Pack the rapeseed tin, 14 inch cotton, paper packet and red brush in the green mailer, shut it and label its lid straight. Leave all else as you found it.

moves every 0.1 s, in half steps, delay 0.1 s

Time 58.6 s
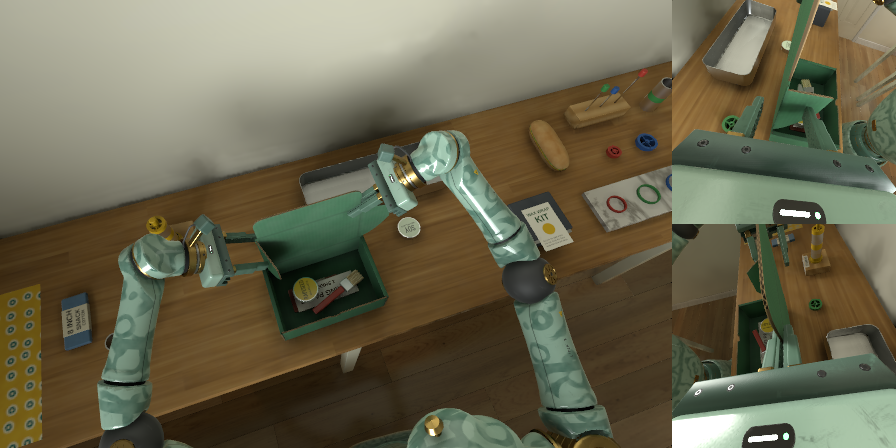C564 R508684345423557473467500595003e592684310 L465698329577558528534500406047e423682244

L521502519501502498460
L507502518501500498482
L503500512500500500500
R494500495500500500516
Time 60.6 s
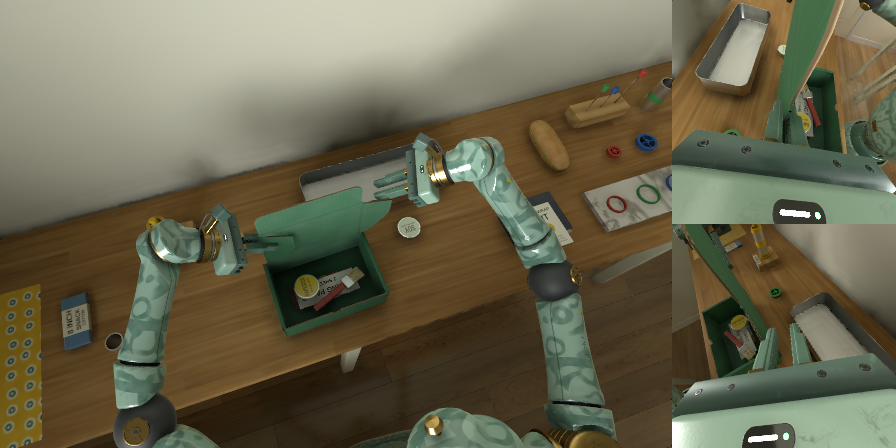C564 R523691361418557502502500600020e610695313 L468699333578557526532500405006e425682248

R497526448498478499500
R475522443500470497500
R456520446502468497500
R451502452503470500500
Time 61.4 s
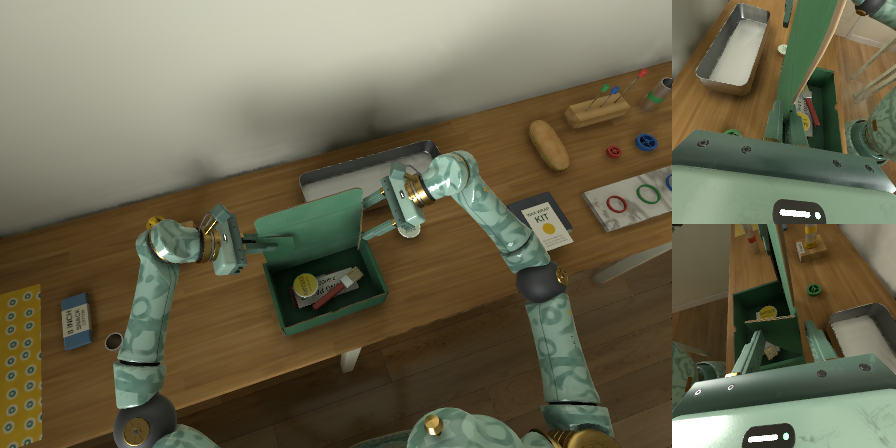C564 R512695343422557475470500595047e600696313 L468699333577557526532500405006e425682248

R473502499502496501460
R482500501500498500491
R489500502500498500495
R496500499502500501495 L503500502503494500500
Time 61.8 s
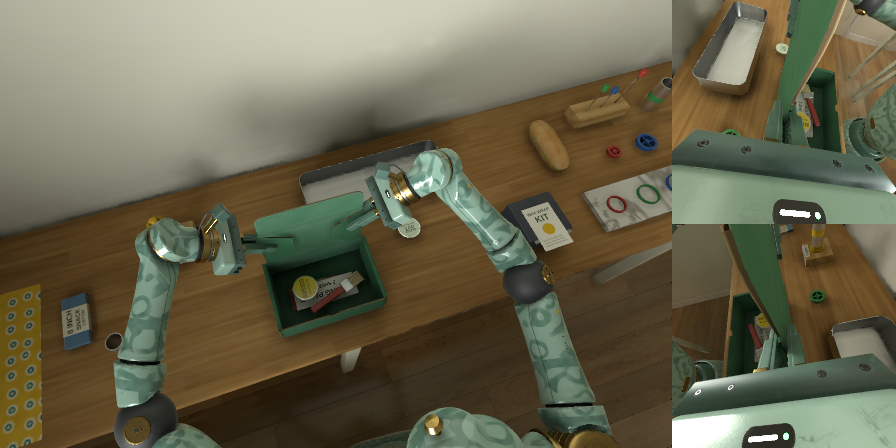C564 R507695344423557474468500595010e596694312 L468699333578558525530500405006e425682248

R501500488512500504495 L505500494512498504500
R503500480521500509500 L509502484522498507500
R506502472529500512500 L511504476530500510500
R507504468533500513500 L512506471534502511500e470510444
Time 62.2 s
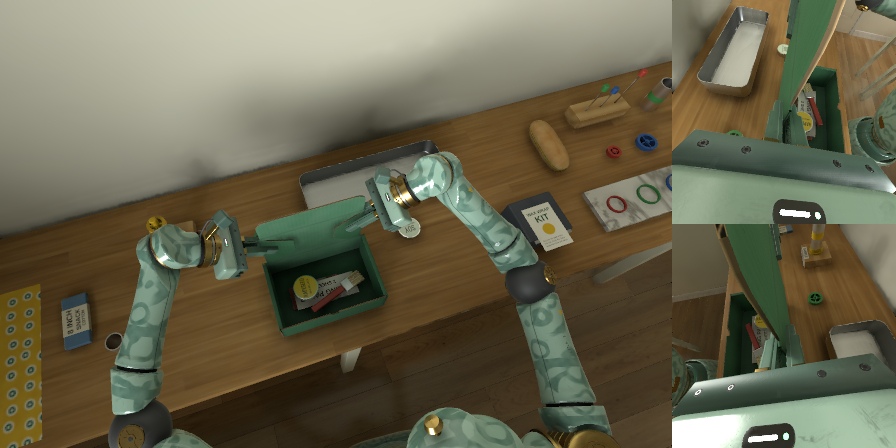C564 R508696343421558478467492594008e600697313 L469699331576557529530508405006e423683244

R508504463536500515500 L513510470537504513500
R509506462538500516500 L514512468539504515500
R509508462539498518500 L514516468538504516500
R509512464541498516500e540550490 L514520468539504518500
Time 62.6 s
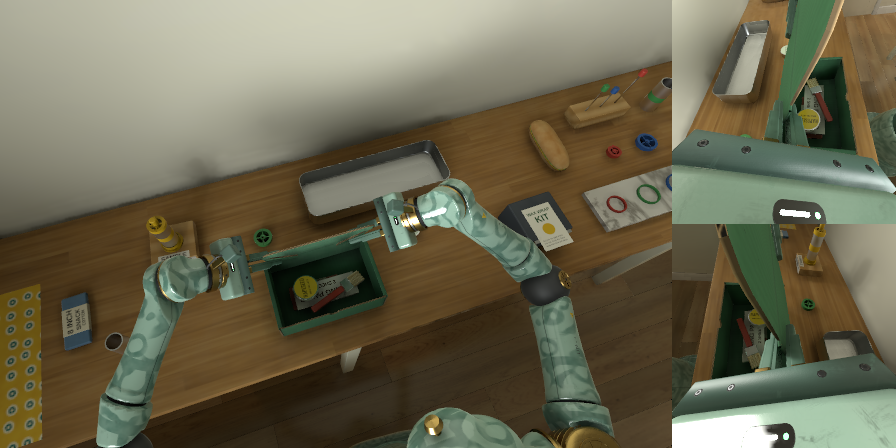C564 R510698336416554494470464589008e611705313 L471700325572554543526536410006e416686233

R508514466538498516500 L512522471537504518500
R507514470536498515500 L512524474535504517500
R507512475532498514500 L511522478531504516500
R504510478526498512500 L509520482525504514500
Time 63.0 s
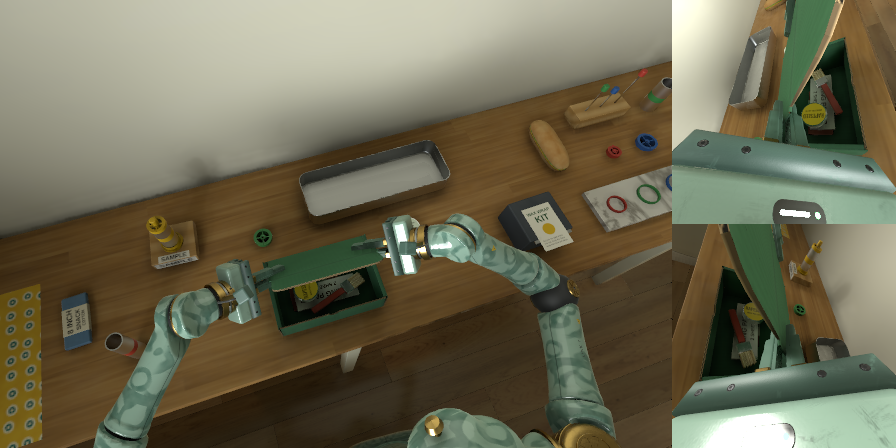C564 R512702330411545509475436572008e621716310 L473704319567547557518564426006e412692219

R502502484516498509500 L507514488513504510500
L505508494504502505500
hold
hold
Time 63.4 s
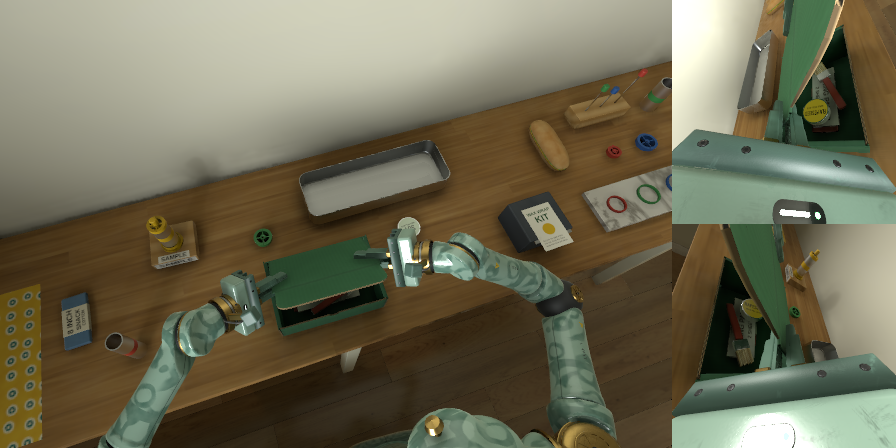C564 R513704328410541513477428566008e623718309 L474706317566545560514572432006e412693217

R500494497500498503540
R500494497500498503540
R498496499500500503540
R498500499499500502537
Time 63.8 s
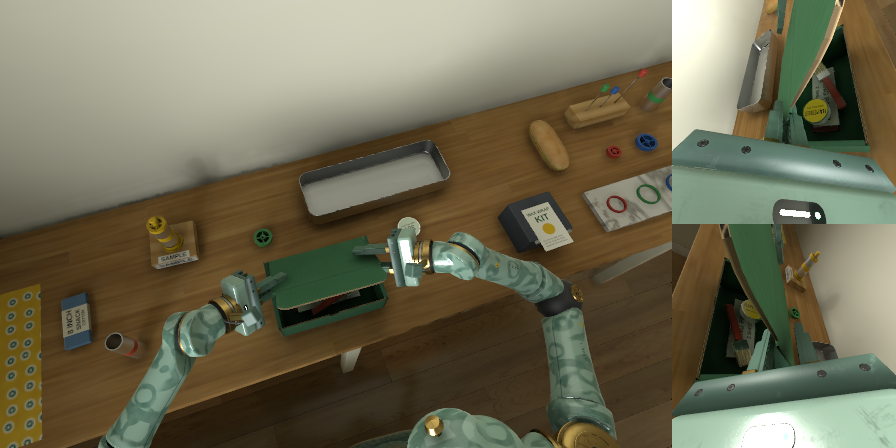C564 R512703327409541513477428566044e623718309 L474706317566545560514572431006e412693217

hold
hold
R504498501
R529492505
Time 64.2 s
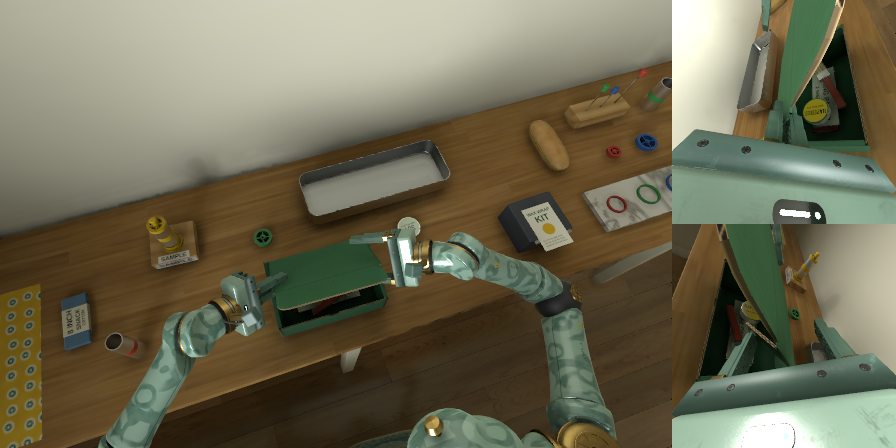C564 R512703327409540512477428566081e623719309 L474706317566545560513572432006e412693217

R555484507
R570472508496502495497
R564462508491506488492
R541444509484510478500
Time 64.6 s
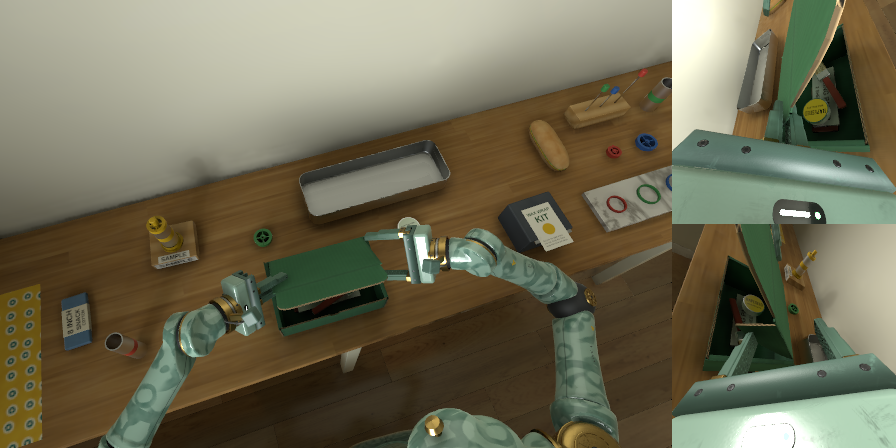C564 R524699329410542513476430568073e632714307 L474706317566545560513572432006e412693217

R521430506479514469495
R509422502475518463500
R500426500475518463500
R470442487477516467500
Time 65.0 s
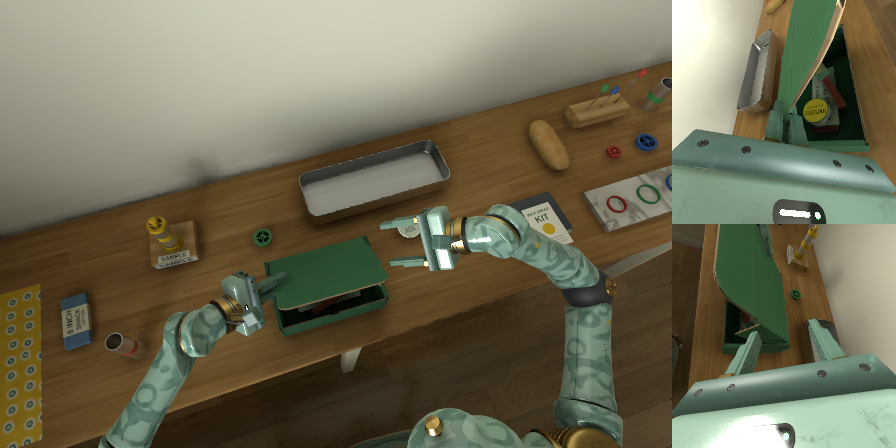C564 R528685330423563513471448580068e625690310 L474706317566545560513572432006e412693217

R435462473482514474500
R411482465487510480500
R404494464490508487500
R401498465491506488500 L500502500
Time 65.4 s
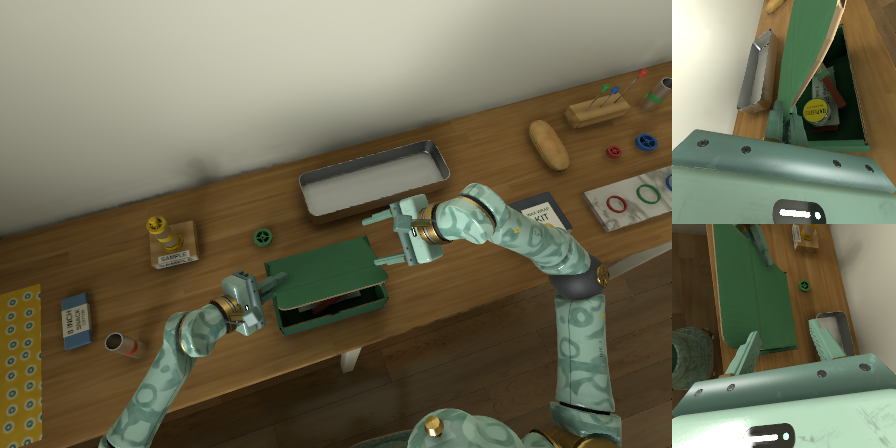C564 R514678324437577510470465589068e604675309 L474706317566545560513572432006e412693217

R402500463493506490500
R413506459495504494500
R432516458496504495500
R460528460
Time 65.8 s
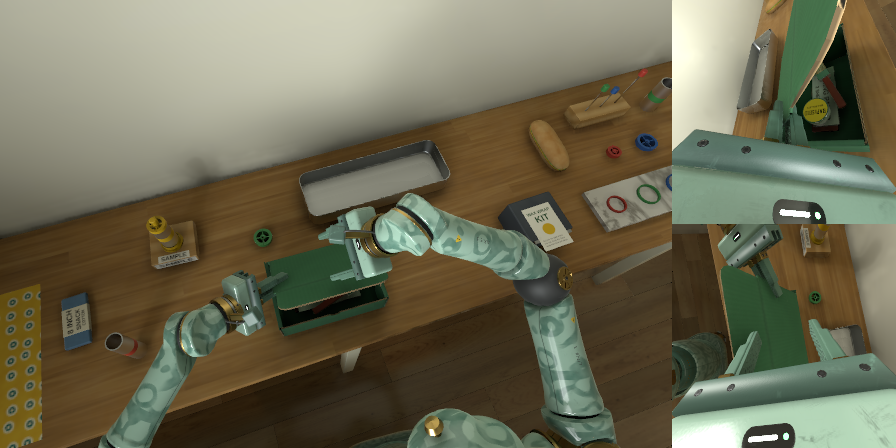C564 R496678317443582508471472592068e589670305 L474706317566545560513572431006e412693217

R482540461e490534510
R496550472500498503500e504542518
R499558482
R497564498
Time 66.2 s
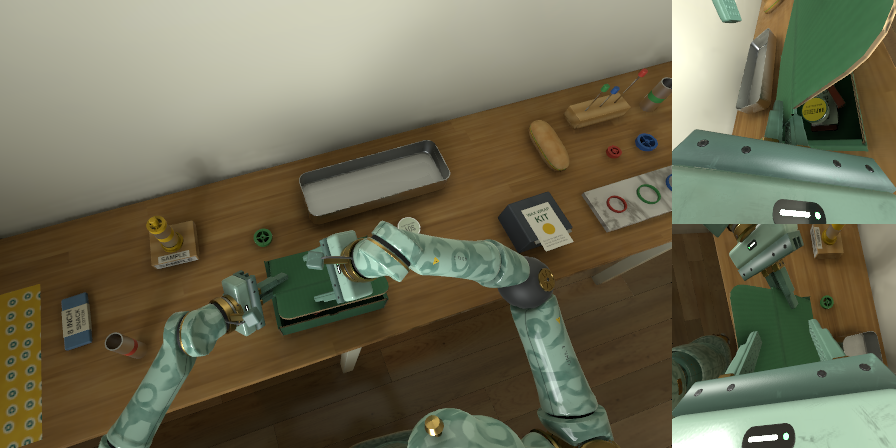C564 R491686310444583508472472592068e585675305 L474707317566546560512572432006e412693217

R495564514
R491554528
R489544534 L502496497501500498500
R493534522506502502497 L505502494507500500500
